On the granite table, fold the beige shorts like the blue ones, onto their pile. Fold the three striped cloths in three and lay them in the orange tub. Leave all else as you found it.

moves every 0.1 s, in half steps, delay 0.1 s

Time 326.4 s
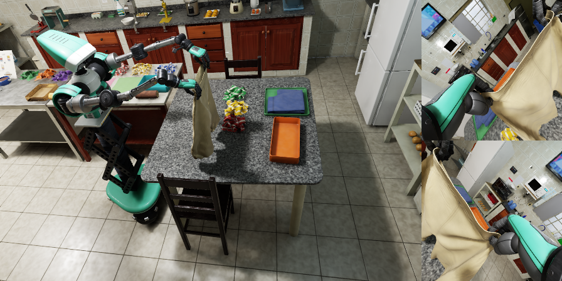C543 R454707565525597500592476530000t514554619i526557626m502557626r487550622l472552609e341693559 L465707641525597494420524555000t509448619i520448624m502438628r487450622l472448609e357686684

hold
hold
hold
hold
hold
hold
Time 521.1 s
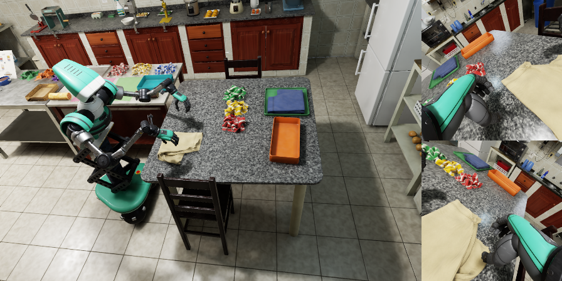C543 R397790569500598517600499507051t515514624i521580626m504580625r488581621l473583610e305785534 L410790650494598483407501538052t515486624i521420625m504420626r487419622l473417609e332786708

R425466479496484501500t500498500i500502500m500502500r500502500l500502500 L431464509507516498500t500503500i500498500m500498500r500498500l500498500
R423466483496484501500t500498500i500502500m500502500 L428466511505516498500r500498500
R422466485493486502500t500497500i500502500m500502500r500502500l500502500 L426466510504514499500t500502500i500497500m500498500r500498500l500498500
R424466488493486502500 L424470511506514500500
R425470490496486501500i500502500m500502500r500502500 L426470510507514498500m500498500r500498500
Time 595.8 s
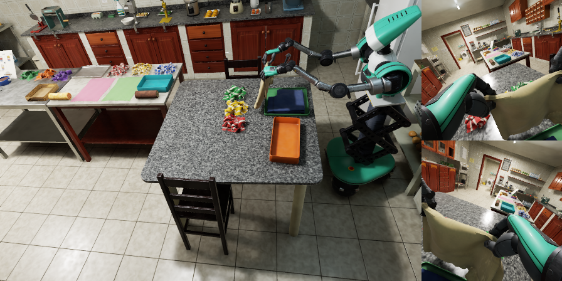C543 R574757721462587469407466517001t519539624i521556626m504554624r487550622l473550610e688765735 L565756674476587543592534483001t510460623i523446626m505441627r487450623l473450609e667754609

R501498498 L501498498500500500500
hold
hold
hold
hold
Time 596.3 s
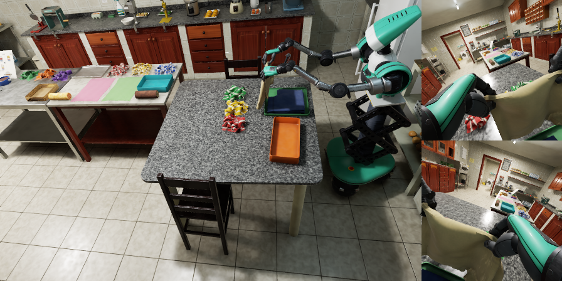C543 R574756721462587469408466517001t519539624i521556626m504554624r487550622l473550610e688765734 L564756674476587543592534482001t510460623i523446626m505441627r487450623l473450609e667754609

hold
hold
hold
hold
L502498501
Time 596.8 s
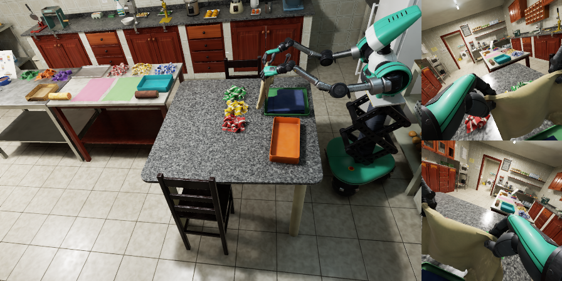C543 R574756721462587469408466517001t519539624i521556626m504554624r487550622l473550610e688765734 L565756674476587543592534482001t510460623i523446626m505441627r487450623l473450609e667754609

hold
hold
hold
hold
hold
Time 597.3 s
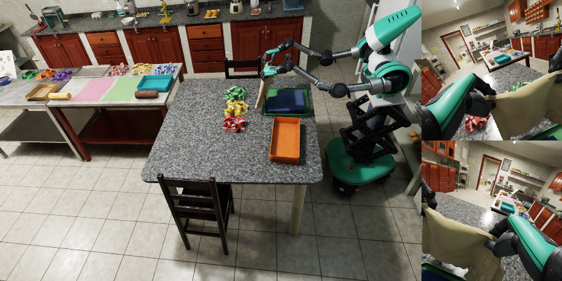C543 R574756721462587469408466517001t519539624i521556626m504554624r487550622l473550610e688765734 L565756674476587543592534482001t510460623i523446626m505441627r487450623l473450609e667754609

hold
hold
hold
hold
hold
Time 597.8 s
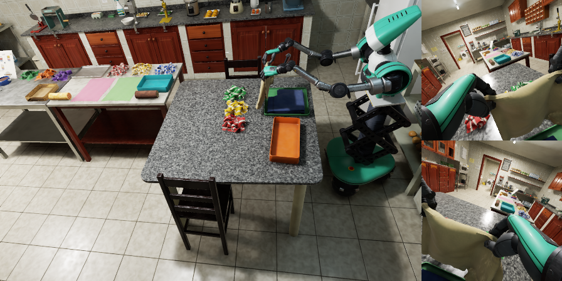C543 R574756721462587469408466517001t519539624i521556626m504554624r487550622l473550610e688765734 L565756674476587543592534482001t510460623i523446626m505441627r487450623l473450609e667754609

hold
hold
hold
hold
hold
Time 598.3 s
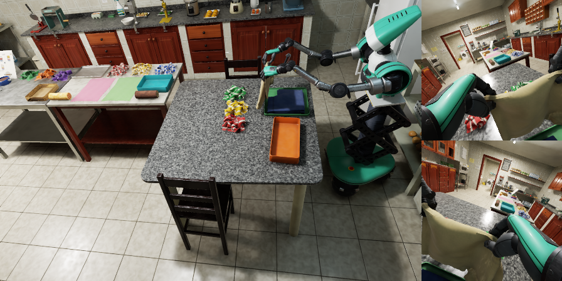C543 R574756721462587469408466517001t519539624i521556626m504554624r487550622l473550610e688765734 L565756674476587543592534482001t510460623i523446626m505441627r487450623l473450609e667754609

hold
hold
hold
hold
hold
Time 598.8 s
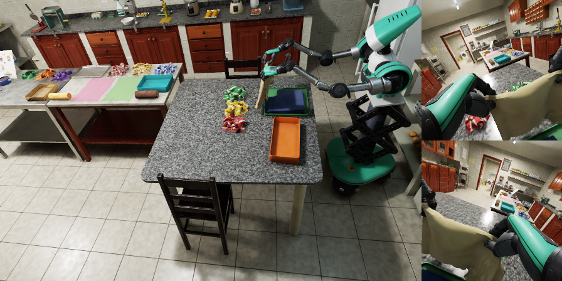C543 R574756721462587469408466517001t519539624i521556626m504554624r487550622l473550610e688765734 L565756674476587543592534482001t510460623i523446626m505441627r487450623l473450609e667754609

hold
hold
R504500499501498498500 L504500499501500498500
R504500499499496496500 L507502498499500496500
R506502500500494494500 L507504498498500493500
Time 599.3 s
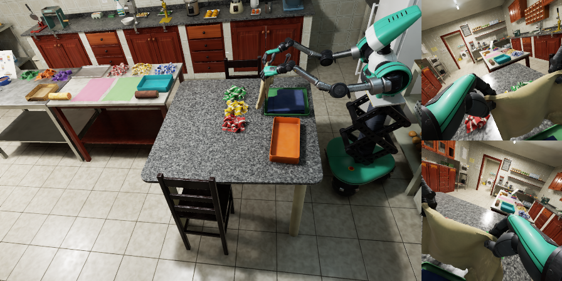C543 R574757721463587469407467517001t519539624i521556626m504554624r487550622l473550610e688765734 L565756674476587543593534482001t510460623i523446626m505441627r487450623l473450609e667754609

R509504499500492489500 L510504497497500490500
R511506500500490487500 L511504498498500489500
R510504497500490489500 L511504498498500489500
R510504497500490489500 L510504497498500489500
R510506497500490487500 L510506497498500489500
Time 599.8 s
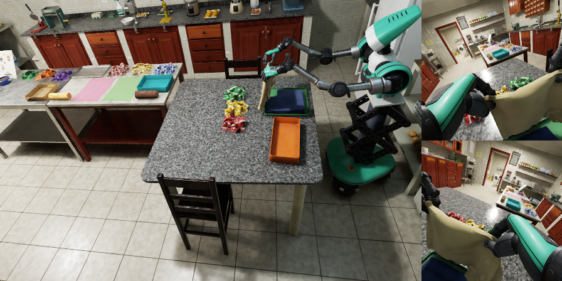C543 R576758720473590466404475510001t519539624i521556626m504554624r487550622l473550610e687761734 L567758674484590541595525482001t510460623i523446626m505441627r487450623l473450609e666752610

R509506499498490487500 L510504497498500489500
R511506500498490489500 L510506497498500489500
R511504500500490489500 L510504497498500489500
R509504499500492489500 L511506500498500489500
R510504497500492487500 L511504500498500489500
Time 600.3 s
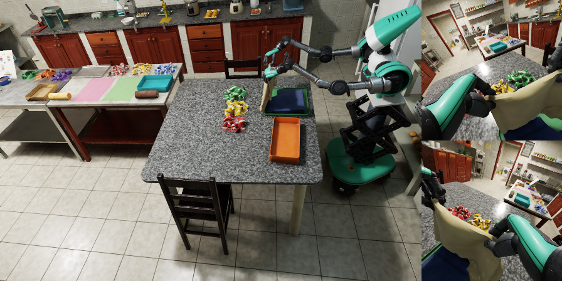C543 R579760720485592464401485502001t519539624i521556626m504554624r487550622l473550610e685756734 L570760673493592539597515482001t510460623i523446626m505441627r487449623l473450609e666750611

R510506497500490489500 L511506498498500489500
R507504498499492491500 L510504497499500491500
R507502498500494494500 L507502498498500493500
L503500499499500496500
R503498499501498498500
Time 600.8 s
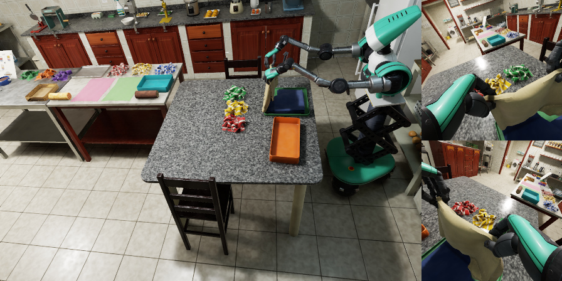C543 R581762719496593463400494495001t519539624i521556626m504554624r487550622l473550610e684751732 L572762673501593538598506481001t510460623i523446626m505441627r487449623l473450609e666748613

hold
R502498501
hold
hold
L503496499
R502498501
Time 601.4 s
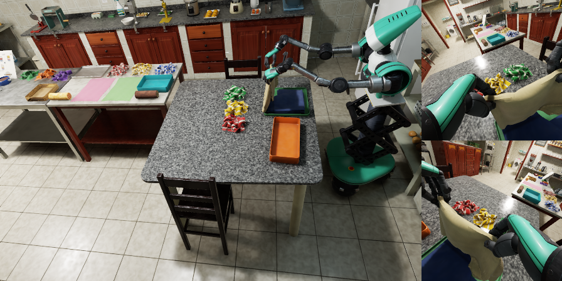C543 R581762719497593463400495494001t519539624i521556626m504554624r487550622l473550610e684750732 L572762673502593538598506481001t510460623i523446626m505441627r487449623l473450609e666747613

hold
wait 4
R502504501 L503504499
R502512501 L503512499
R502522501 L500522500
R501526498 L500528500
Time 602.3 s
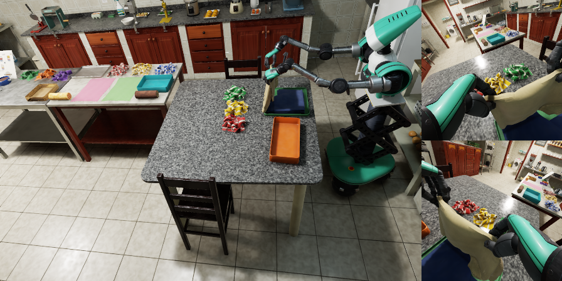C543 R581763720497593463400495494001t519539624i521556626m504554624r487550622l473550610e684751733 L572763672502593538598506481001t510460623i523446626m505441627r487449623l473450609e666748613

R503530499 L500532500
R503532499 L501532498
R502532501498500499500 L502532501
R502530501 L502532501
R502532501 L502532501
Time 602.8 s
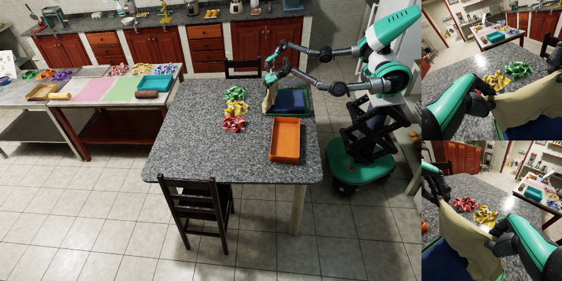C543 R581772720497593463400495494001t519539624i521556626m504554624r487550622l473550610e685757733 L572771672502593538598506482001t510460623i523446626m505441627r487449623l473450609e667754612

R503532499 L503532499
R504532499 L504532499
R507530498 L507532498
R510530497 L510530497
R513528498 L512528496
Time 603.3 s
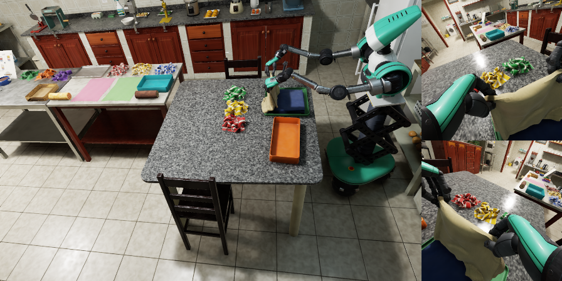C543 R582780719497593462400495494001t519539624i521556626m504554624r487550622l473550610e687763733 L573780673502593538598505481001t510460623i523446626m505441627r487449623l473450609e668759610

R520522497 L520522497
R527514495499500502500 L527514495
R532510494 L532508492e510530467
R534506493499500502500 L534506493499500502500
R534504493 L534504493
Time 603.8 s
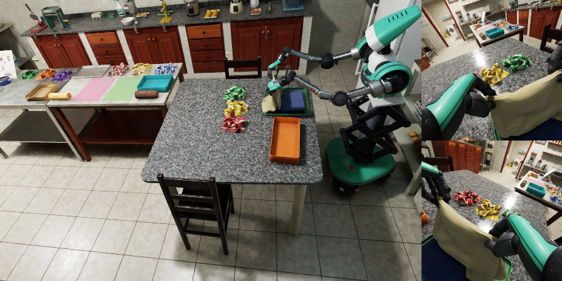C543 R587786718496593462400494495001t519539624i521556626m504554624r487550622l473550610e692773736 L578785671502593538598506481001t510460623i523446626m505441627r487449623l473450609e670768605

R534504493499500502500 L532504492501500503500
R534504495499502504500 L532502492501500503500
R534504495499502504500 L532504492501500504500
R534502493499502504500 L534502493501502504500
R534502493500502506500 L534504493501502504500
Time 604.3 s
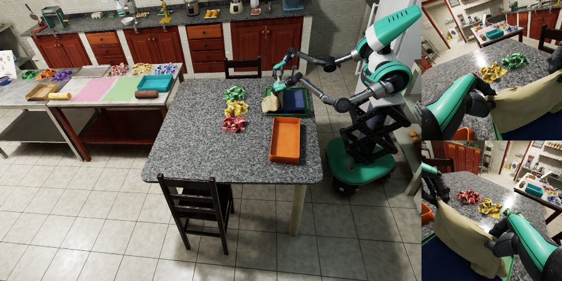C543 R596787717493592462401491496001t519539624i521556626m504554624r487550622l473550610e699783738 L587787670498592538598509482001t510460623i523446626m505441627r487449623l473450609e673776597

R534504493500502506500 L534504493502500505500
R534506495500502506500e535528515 L534506493502500507500
R534510495499504508500 L532510494501500509500
R532514494500504513500 L530514494502500511500
R527520495500504513500 L527520495502500511500
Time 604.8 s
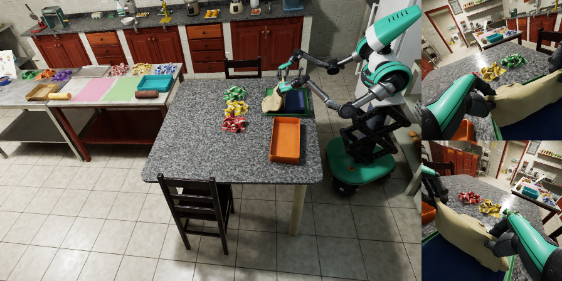C543 R604788715486592462401484499001t519539624i521556626m504554624r487550622l473550610e708791741 L595788668493592539597516482001t510460623i523446626m505441627r487449623l473450609e679783591

R523522495500502513500 L523522495502500511500
R518522498499502508500 L518520496503500510500
R513516498500502506500 L513516498502500507500
R507508498 L507508498
hold
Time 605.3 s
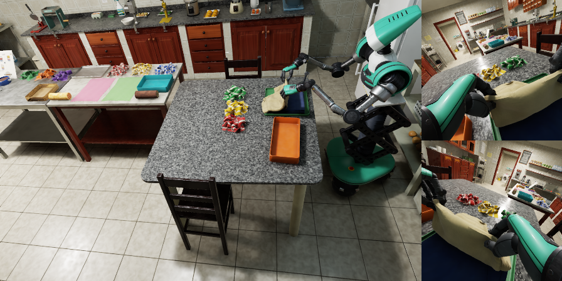C543 R609793714476590463403475501001t519539624i521556626m504554624r487550622l473550610e717798742 L601793667484590541595525482001t510460623i523446626m505441627r487449623l473450609e685789585

hold
hold
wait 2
R498500499 L498500499
hold
hold
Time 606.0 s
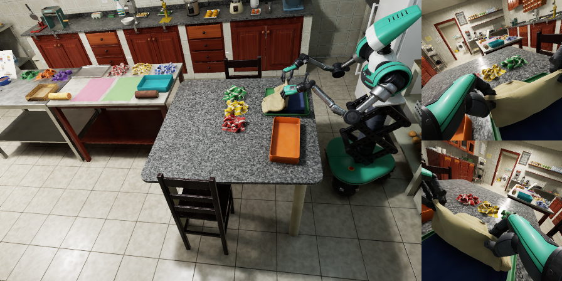C543 R609794714476590463403474501001t519539624i521556626m504554624r487550622l473550610e718799741 L601794667484590541595525482001t510460623i523446626m505441627r487449623l473450609e685789585

hold
R503500499499500502500 L502500501501500503500
R505504498499502504500 L504504499501500504500
R509510499500502506500 L509510499502500507500
R513516498500502511500 L513516498502500511500
R518522498501504515500 L518522498504500514500
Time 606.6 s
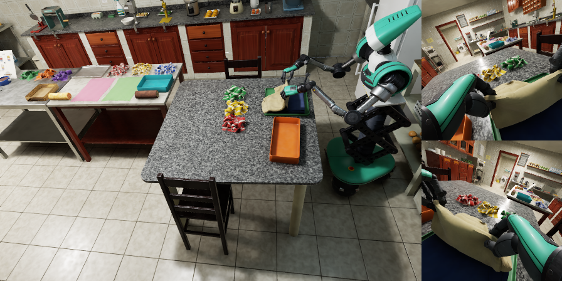C543 R610795714473589463404472502001t519539624i521556626m504554624r487550622l473550610e720800741 L601795667482589542594528482001t510460623i523446626m505441627r487449623l473450609e687791584

R520524497500504517500 L518524496503500516500
R522524497500504517500 L518526496503500516500
R520526497501504515500 L518526496503500516500
R520526497501504515500 L520524497503500516500e535520480
R520524497500506517500 L520524497502500518500e536520483
